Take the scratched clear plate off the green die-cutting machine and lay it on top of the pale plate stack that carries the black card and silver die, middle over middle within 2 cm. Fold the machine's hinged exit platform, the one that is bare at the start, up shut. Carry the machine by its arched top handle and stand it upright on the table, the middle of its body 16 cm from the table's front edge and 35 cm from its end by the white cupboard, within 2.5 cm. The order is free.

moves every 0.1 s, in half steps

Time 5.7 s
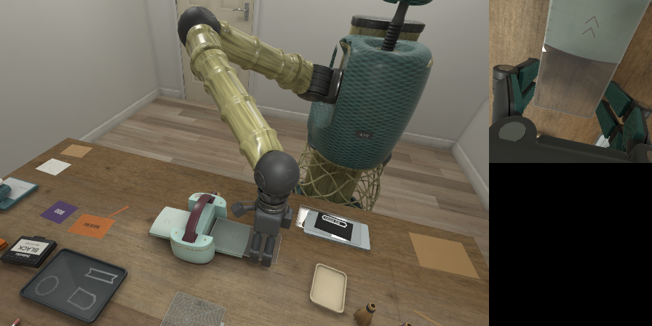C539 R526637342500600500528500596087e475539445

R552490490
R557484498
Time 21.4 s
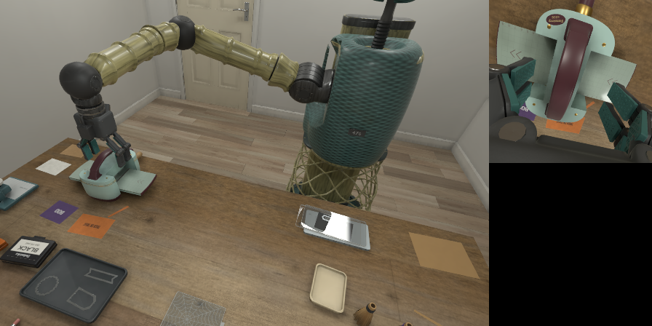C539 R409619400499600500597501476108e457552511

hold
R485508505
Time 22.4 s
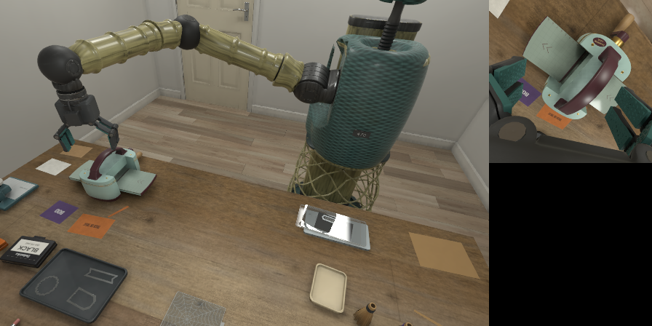C539 R398611403501600500598499520112e456554509

R474492505501442502500
R475496507501442502500
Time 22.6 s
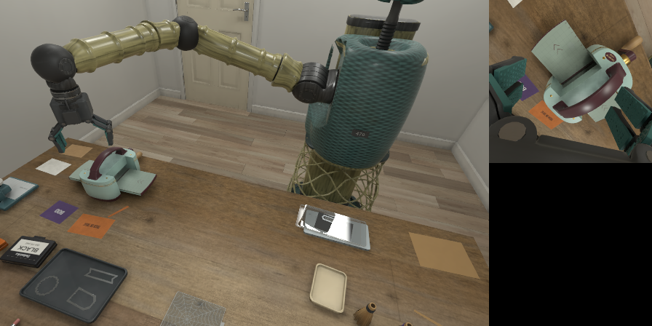C539 R394611403501600500591500541112e456554508

R475500507501440502500
R473506508501442502500
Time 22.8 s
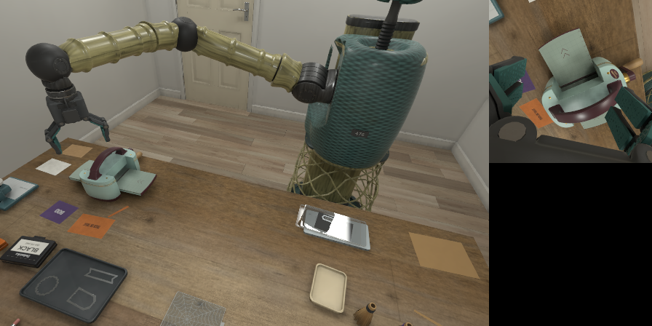C539 R391611404500600500579500561112e456554507

R467516510503442503500
R461526510505444509500
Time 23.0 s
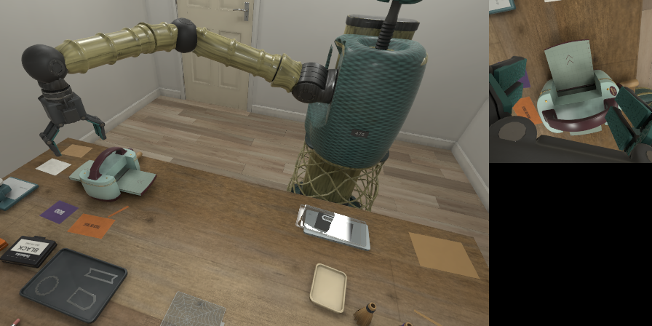C539 R387613405499600501564500577112e456555506

R457538511507444512500
R458544513507448514500
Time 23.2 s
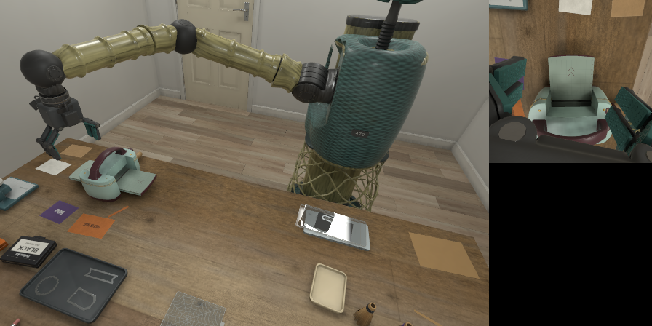C539 R382616406494600503547500588112e455556505

R464542511505458513500
R477532506503470509500
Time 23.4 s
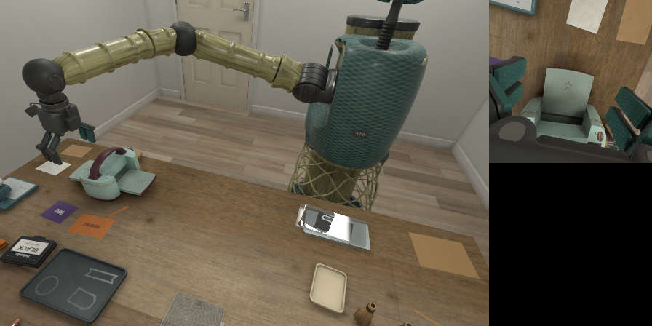C539 R378621408489599503531500595112e455558505

R491516503502484506500
hold
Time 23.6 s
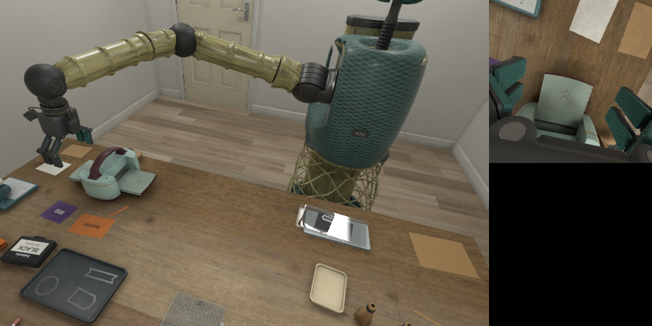C539 R376623408487599504525500597112e454559505

hold
hold
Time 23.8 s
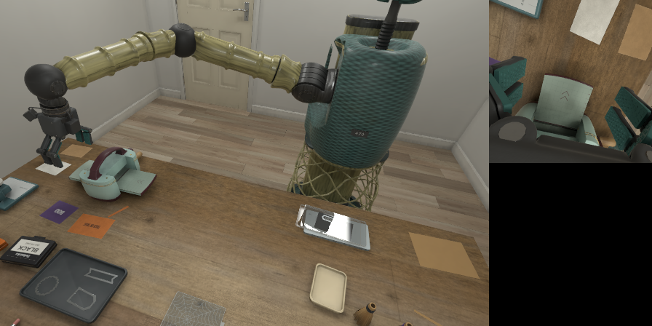C539 R376623408487599503524500597112e454559506

hold
R506516500
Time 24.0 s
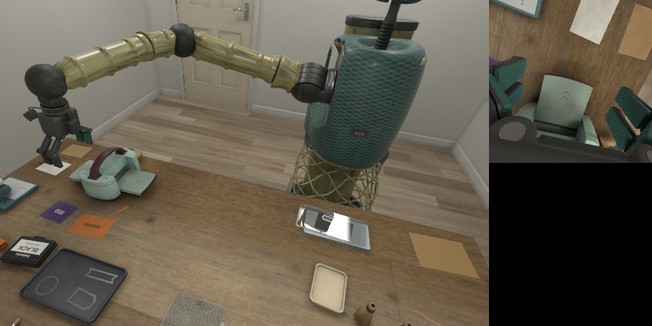C539 R376623408487599503524500597112e455559506

R506534500
R506548500
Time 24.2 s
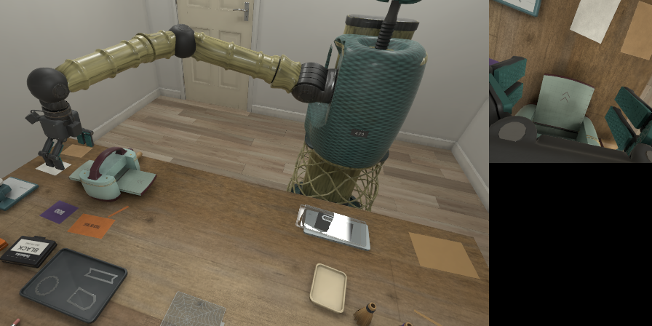C539 R376626408486599503524500597112e454560506

R504552501
R505546502
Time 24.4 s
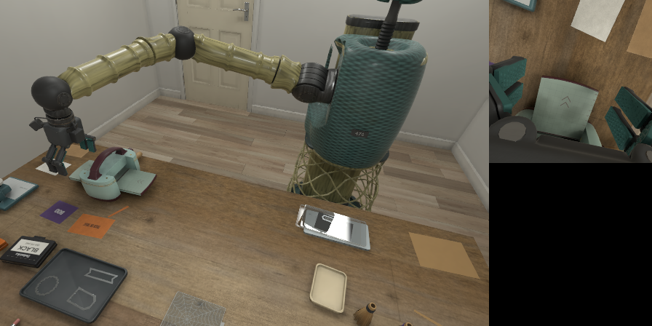C539 R376632408486599503524500597112e454562506

R504538501
R504532501
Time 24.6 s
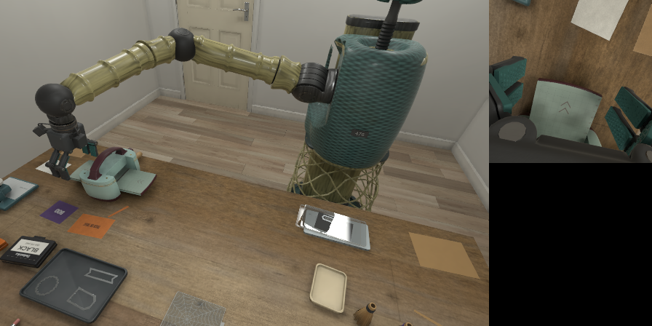C539 R376636408486599503524500597112e453563506

R504526501
R504516501
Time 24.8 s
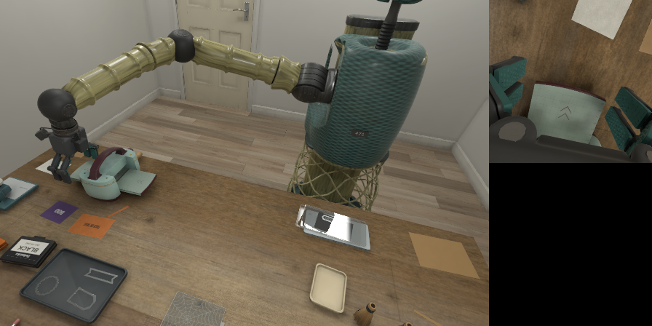C539 R376639408487599503524500597112e453564505

hold
hold
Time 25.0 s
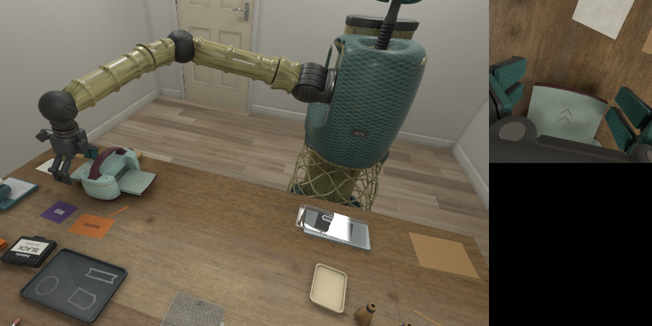C539 R376640408487599503524500597112e453564505

R505498502
R505498502500502500476
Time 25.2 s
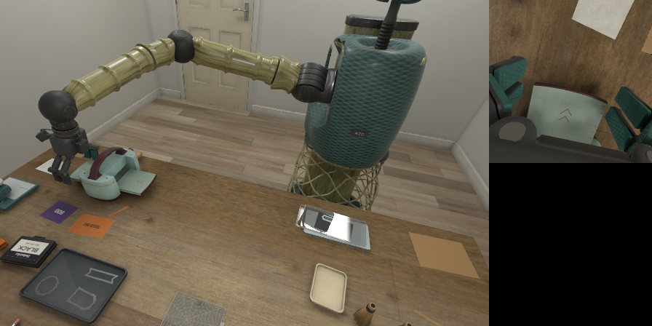C539 R376640408486599503524500597112e453564506

R504500501
hold
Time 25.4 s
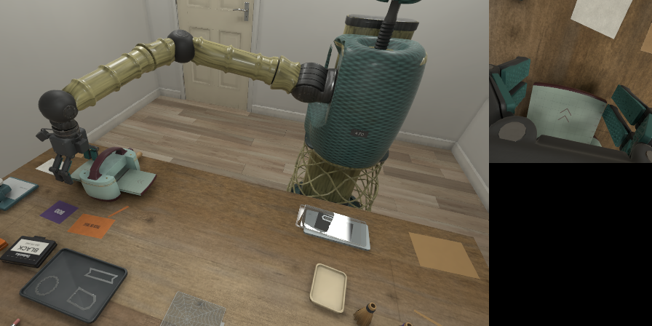C539 R376640408486599503525500597096e453564506

hold
R504498499501500502500
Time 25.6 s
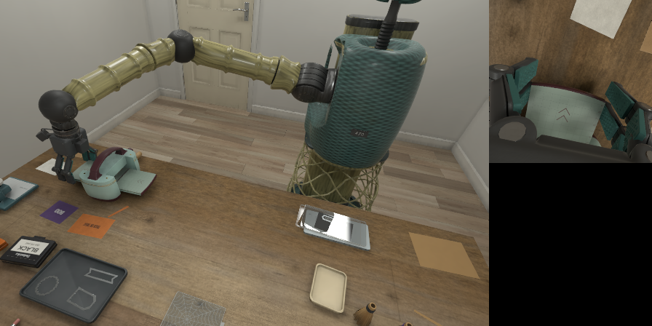C539 R376640408487599504525500597091e453564506

R506482498502500512500
R509462497506500521500
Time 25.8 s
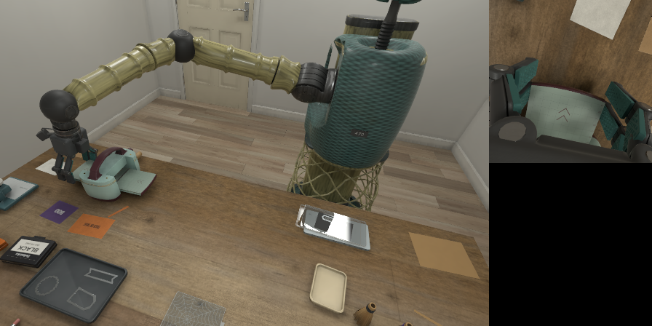C539 R376639408483598504525500597091e453564507

R515450495508500527500e506480504
R523448494508500527500
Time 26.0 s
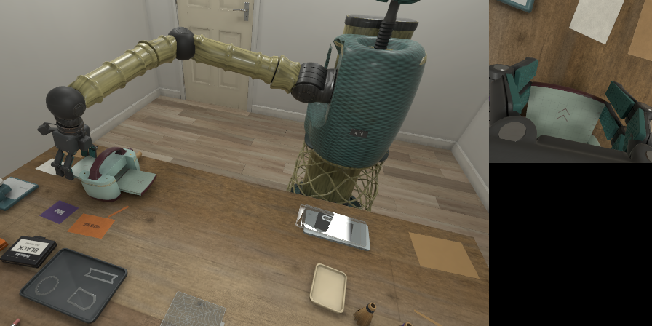C539 R377634408472596506524500597091e454561509

R531448491508502529500
R536452489508502529500
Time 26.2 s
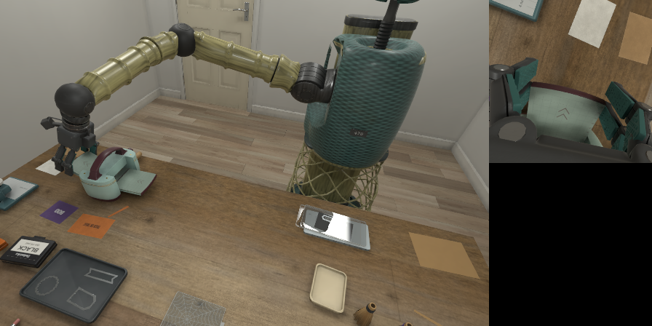C539 R379629408462592509524500597092e455558510

R542456487506502530500
R544462486506502530500
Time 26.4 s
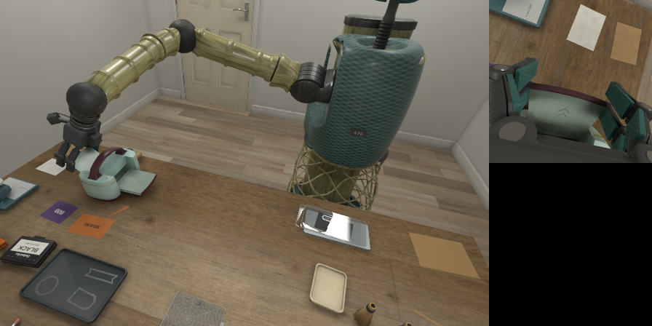C539 R383624407452587512524500597091e456555511

R548470485506500530500
R548476485508500527500
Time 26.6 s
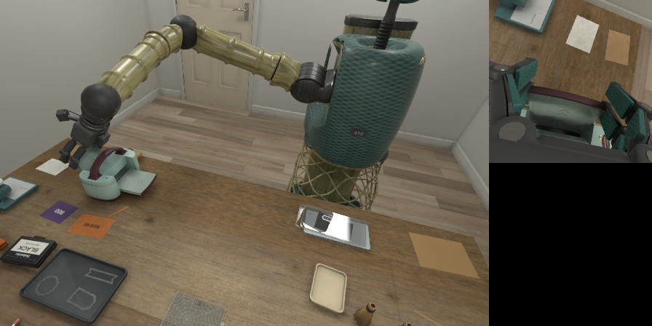C539 R388620406442580514524500597091e457551511

R544484486506502523500
R536492487506500521500
